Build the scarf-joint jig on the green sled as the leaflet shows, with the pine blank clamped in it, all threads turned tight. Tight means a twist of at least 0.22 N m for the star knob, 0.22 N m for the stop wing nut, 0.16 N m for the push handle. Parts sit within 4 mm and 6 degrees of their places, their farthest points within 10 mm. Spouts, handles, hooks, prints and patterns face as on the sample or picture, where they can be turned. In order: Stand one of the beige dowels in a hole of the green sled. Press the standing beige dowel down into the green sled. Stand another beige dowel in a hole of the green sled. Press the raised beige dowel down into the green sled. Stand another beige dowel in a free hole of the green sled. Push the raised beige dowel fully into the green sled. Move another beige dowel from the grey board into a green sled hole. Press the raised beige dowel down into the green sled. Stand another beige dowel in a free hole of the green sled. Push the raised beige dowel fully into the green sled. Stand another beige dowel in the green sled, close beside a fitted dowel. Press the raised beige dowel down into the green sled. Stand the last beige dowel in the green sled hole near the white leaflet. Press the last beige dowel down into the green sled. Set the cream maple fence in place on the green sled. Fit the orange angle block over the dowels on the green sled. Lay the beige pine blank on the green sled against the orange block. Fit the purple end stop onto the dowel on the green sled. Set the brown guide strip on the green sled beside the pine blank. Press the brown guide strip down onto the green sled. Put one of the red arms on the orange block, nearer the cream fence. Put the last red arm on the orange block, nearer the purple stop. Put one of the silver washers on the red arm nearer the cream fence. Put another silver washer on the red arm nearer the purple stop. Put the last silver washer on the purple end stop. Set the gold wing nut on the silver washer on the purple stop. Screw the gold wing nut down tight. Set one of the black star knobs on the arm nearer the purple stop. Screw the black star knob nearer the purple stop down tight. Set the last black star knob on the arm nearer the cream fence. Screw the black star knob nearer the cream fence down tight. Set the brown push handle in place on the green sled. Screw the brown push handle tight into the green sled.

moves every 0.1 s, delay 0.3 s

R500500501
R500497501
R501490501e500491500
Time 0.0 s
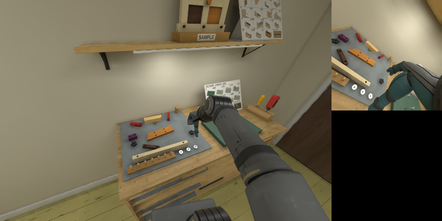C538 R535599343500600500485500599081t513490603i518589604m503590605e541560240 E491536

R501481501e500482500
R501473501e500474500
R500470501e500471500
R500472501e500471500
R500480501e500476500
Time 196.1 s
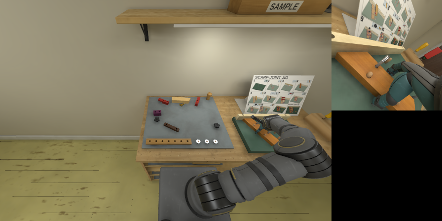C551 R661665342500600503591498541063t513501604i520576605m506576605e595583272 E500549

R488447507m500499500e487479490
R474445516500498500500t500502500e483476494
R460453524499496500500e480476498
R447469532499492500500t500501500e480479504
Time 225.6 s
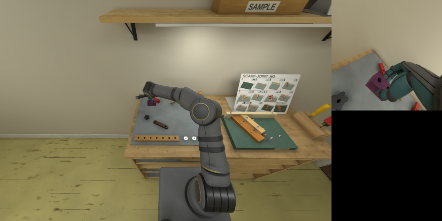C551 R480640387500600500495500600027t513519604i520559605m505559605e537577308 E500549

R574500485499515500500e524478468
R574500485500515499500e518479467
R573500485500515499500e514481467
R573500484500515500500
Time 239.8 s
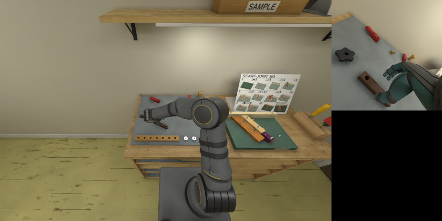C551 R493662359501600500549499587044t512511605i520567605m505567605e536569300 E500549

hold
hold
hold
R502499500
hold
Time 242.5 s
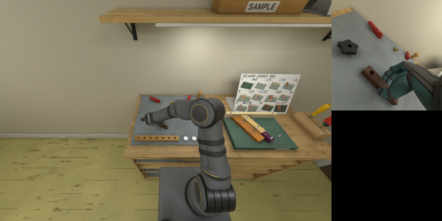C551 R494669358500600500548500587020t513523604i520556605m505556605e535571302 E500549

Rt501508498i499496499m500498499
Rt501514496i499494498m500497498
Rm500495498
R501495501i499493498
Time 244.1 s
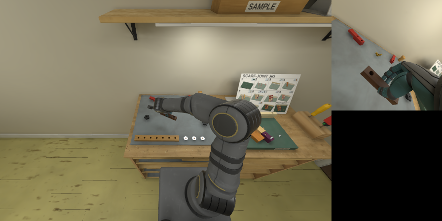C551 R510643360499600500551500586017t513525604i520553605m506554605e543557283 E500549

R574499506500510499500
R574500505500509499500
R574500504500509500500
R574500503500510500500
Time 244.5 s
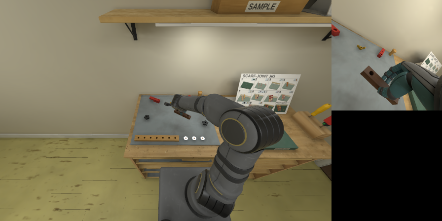C551 R533643362499600500559501581017t513525604i520553605m506554605e546555277 E500549

R574500502500510500500e518502500
R574500500500510500500
R575499499500509500500
R575500498500509499500
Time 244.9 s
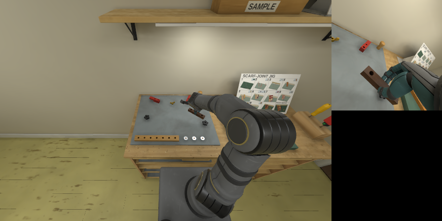C551 R557643363500600500567500574017t513525604i520553605m506554605e549555275 E500549

R575499497500509499500
R574500496500510499500
R574499494500510500500
R574500493501510500500e528511503
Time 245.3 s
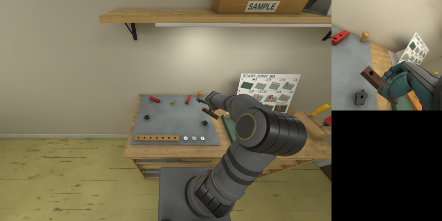C551 R580643363499600500574501567017t513525604i520553605m506554605e555556276 E500549

R574500491501509500500
R574500490501509499500
R573500490500509499500
R573499490500509499500
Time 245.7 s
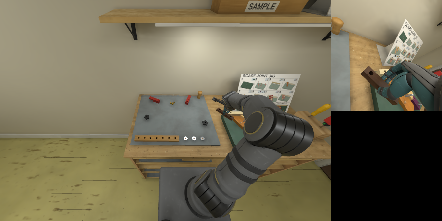C551 R603643361499600500581501559017t513525604i520553605m506554605e563559277 E500549

R573500489500509500500
R573501489500508500500
R573503489500507500500e536530503
R568509490500505499500e536533504
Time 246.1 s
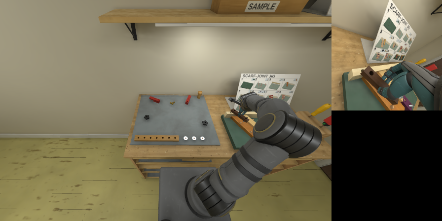C551 R626643358500600500586500550017t513525604i520553605m506554605e572564279 E500549

R560519491
R545526492500502499500
R527527496
R513520498
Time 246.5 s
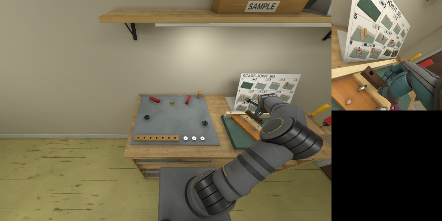C551 R649643355499600500590501543017t513525604i520553605m506554605e583572280 E500549

R504512500
hold
hold
hold
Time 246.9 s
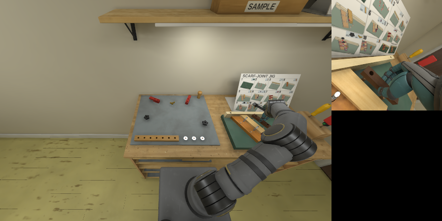C551 R661651352500600500591500542017t513525604i520553605m506554605e590581282 E500549

Rt502511497
hold
hold
R499499500
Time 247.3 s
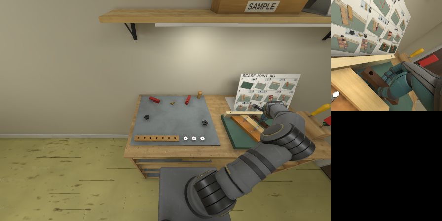C551 R661653352500600500591500542017t513525604i520553605m506554605e590581282 E500549

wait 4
R499500501
hold
hold
hold
R499503500501500501500
R499507499502501501500
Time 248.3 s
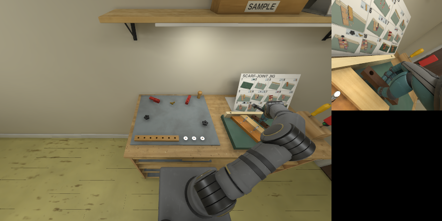C551 R661653353500600500591500542017t513525604i520553605m506554605e590581282 E500549

R499508499
R500507500
R500505500501500500500
R500504500
R499504500
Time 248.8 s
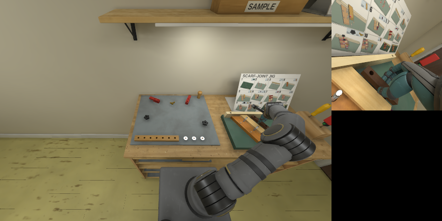C551 R660654352499600501591500541017t513525604i520553605m506554605e590581282 E500549

R499504500
R499504501
hold
hold
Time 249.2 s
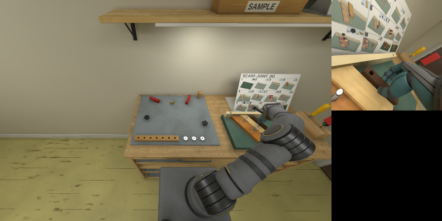C551 R660656352499600502591500541017t513525604i520553605m506554605e590582282 E500549

hold
R500499501
R499497500
hold
R499497500
hold
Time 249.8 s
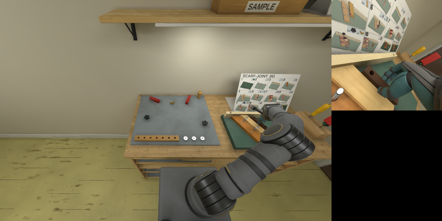C551 R660656352500600502591500541017t513525604i520553605m506554604e590582282 E500549

hold
hold
hold
hold
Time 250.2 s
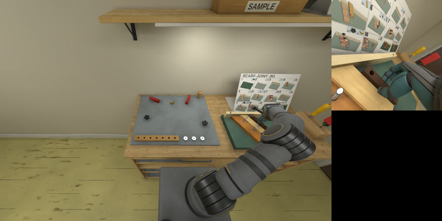C551 R660656352499600502591500541017t513525604i520553605m506554605e590581282 E500549

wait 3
R500498501500501500500
hold
hold
R500500501500501500500
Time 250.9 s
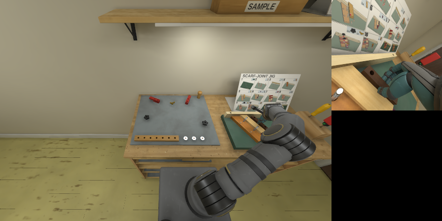C551 R660656352499600502591500541017t513525604i520553605m506554605e590581282 E500549

hold
R499501501
R499501500
R499502500
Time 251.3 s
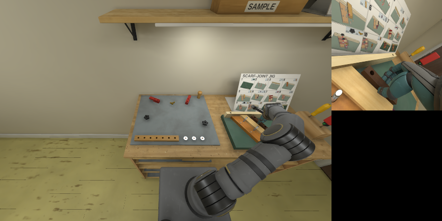C551 R661656352499600502592500540017t513525604i520553605m506554605e590581282 E500549

hold
R500502500
R500502500
R500503500
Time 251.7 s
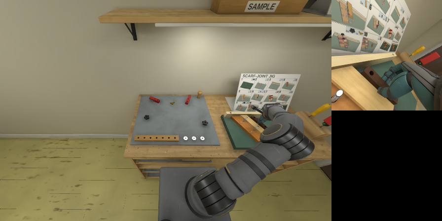C551 R660656352499600502592500540017t513525604i520553605m506554605e590582282 E500549

hold
hold
R500499500
R499496501
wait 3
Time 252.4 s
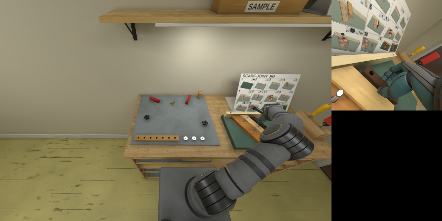C551 R661656353499600502592499540017t513525604i520553605m506554604e590582283 E500549

hold
hold
hold
hold
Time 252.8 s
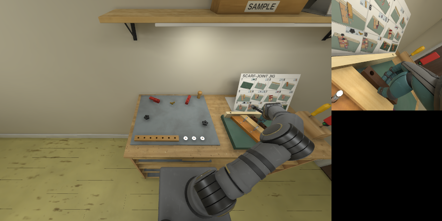C551 R660656353499600502592500540017t513525604i520553605m506554605e590581282 E500549

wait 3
R500498500500501500500
R501498500
hold
R501500500
R500501500
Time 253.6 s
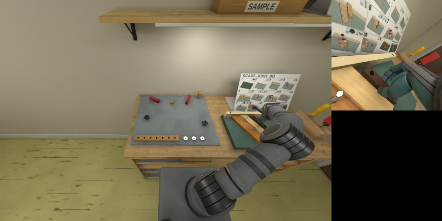C551 R660655353499600502592500539017t513525604i520553605m506554605e590581282 E500549

R500502500
R500502500
hold
R500502500
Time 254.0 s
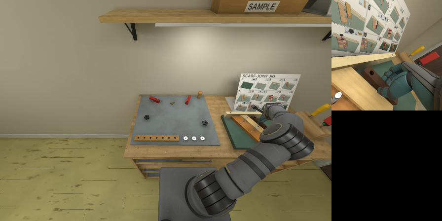C551 R661655353499600502592500539017t513525604i520553605m506554605e590582283 E500549

R500502500
R500502500
R500502500
hold
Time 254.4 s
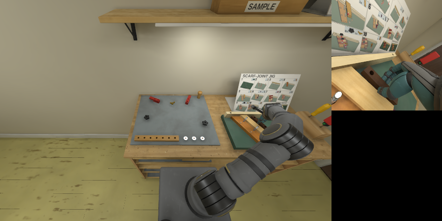C551 R661656353499600502592500539017t513525604i520553605m506554605e590582283 E500549

hold
R500499500
R499496501
hold
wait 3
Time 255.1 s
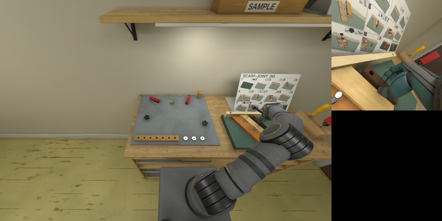C551 R661656353499600502592500539017t513525604i520553605m506554604e590582283 E500549

hold
hold
hold
hold
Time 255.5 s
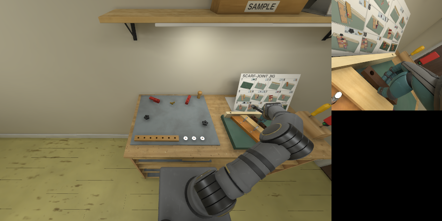C551 R661656353499600502592500539017t513525604i520553605m506554605e590582283 E500549

hold
R499498500
R498498499500499500500
hold
R499501498
hold
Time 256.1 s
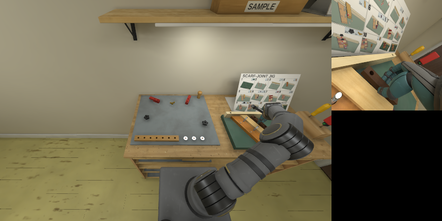C551 R660655353499600503592500539017t513525604i520553605m506554605e590582283 E500549

R500502500
hold
R499502500
hold
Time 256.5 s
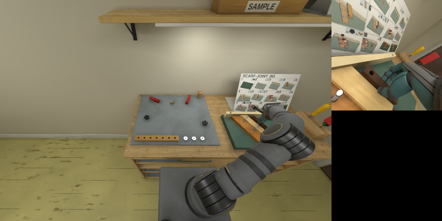C551 R660655352499600503592500540017t513525604i520553605m506554605e590581282 E500549

R499502500
hold
R500502500
R500502500
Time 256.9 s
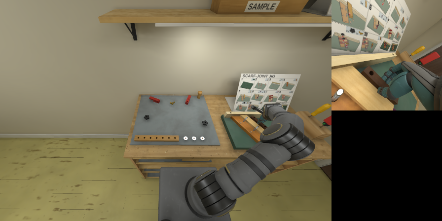C551 R660656352499600502592500540017t513525604i520553605m506554605e590581282 E500549

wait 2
R499497500
R499493500
R499489501
R500487501
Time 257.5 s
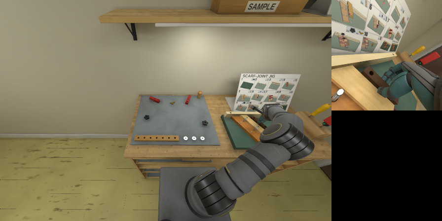C551 R660656352499600503592499540017t513525604i520553605m506554604e590581283 E500549

R500489501
hold
hold
hold
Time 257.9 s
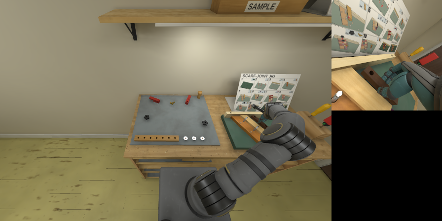C551 R660653352499600502592500540017t513525604i520553605m506554604e589581282 E500549

hold
hold
R499500500
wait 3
R501504500498500500500
R501508500497499499500
R501509500
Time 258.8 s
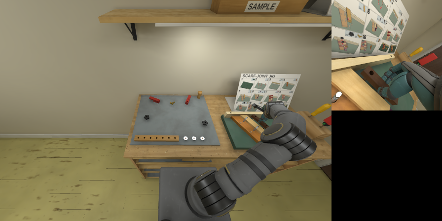C551 R660652352499600502592500540017t513525604i520553605m506554604e589580282 E500549

R500508500
R500505500
R500504500
R500504500
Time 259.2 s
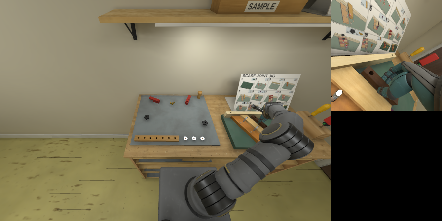C551 R660655352500600500591500540017t513525604i520553605m506554604e589581283 E500549

R500504500
R500503500
R500503500
hold
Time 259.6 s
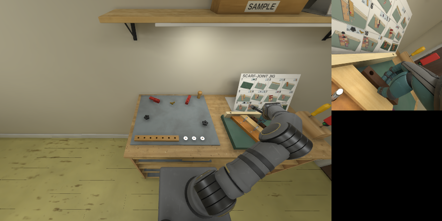C551 R661656352500600500591500540017t513525604i520553605m506554604e590582283 E500549

hold
R500498500
R499493500
R499489501
R499487501
R500489500
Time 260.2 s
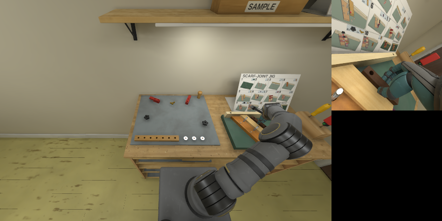C551 R661656352500600500591500541017t513524604i520553605m506554604e590582283 E500549

hold
Rt499509497m500496499
Rt499504499i500498500m500498500
Rt498493503i501503502m500502502
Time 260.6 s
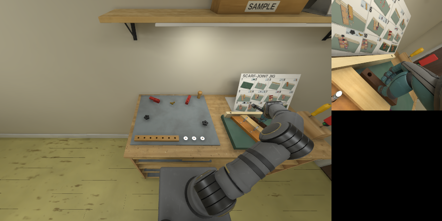C551 R660653352500600500591500541007t514531603i519549604m505551603e589581283 E500549

Rt499495503i501500502m500499502
Rt499497503i501499501m500498502
Rt500501501i500495500m500496501
Rt500504501i500494500m500495500
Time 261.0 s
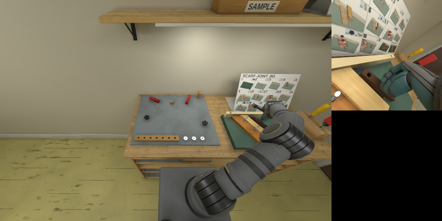C551 R661653352500600500591500540004t513533603i520548605m505550604e589581283 E500549

R500499501500498500500t500493500i500508500m500506500
R501497501500496500500t500487500i500515500m500513500
R502496502500493500500t500483500i501519500m500517500
R503496502500491500500i500513500
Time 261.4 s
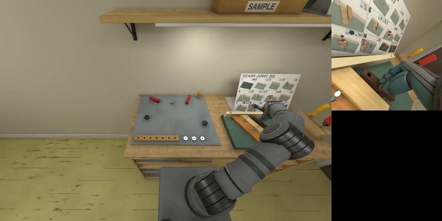C551 R660653352500600500591500541000t513532605i520544606m505546605e589581283 E500549

R502497503500492500500
hold
R501499501
hold
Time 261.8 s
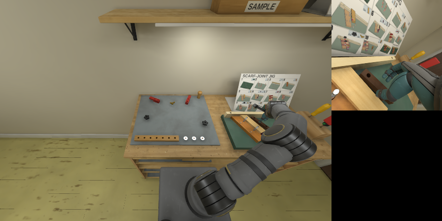C551 R661652353500600500588500547033t513517605i521562606m505562605e590581281 E500549

hold
hold
hold
hold
hold
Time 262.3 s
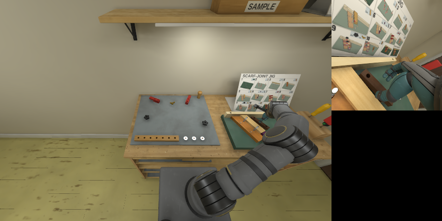C551 R662651353500600500587500550036t513515605i520563606m505563605e591582281 E500549

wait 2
R499504500500499500500t500502500i500498500m500498500
R499508500
R499512500
R499512500
R499510500
R500507500
R500504500
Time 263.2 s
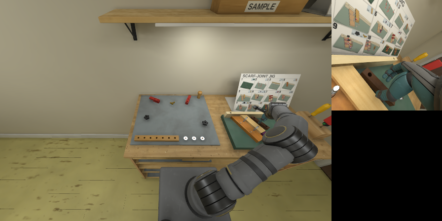C551 R661654353500600500586500550032t513517605i520561606m505562605e591582281 E500549

hold
hold
hold
Rt500506500i500493500m500495500
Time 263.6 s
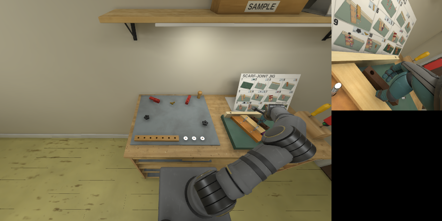C551 R661656353500600500586500550032t513517605i520561606m505561605e592583281 E500549

hold
Rt500506500i500493500m500495500
Rt500506500i500493500m500494500
Rt500505500i500493500m500495500
Rt500500499i500498499m500494499
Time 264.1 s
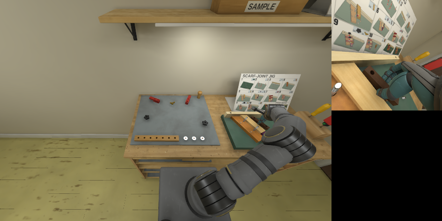C551 R661656353500600500586500550023t513521605i520556606m505557605e592583281 E500549

Rt500504499i499495499m500499500
Rt500510498i499493498m500498499
Rt501516496i498491498m500496498
Rt501518495i498490497m499494497
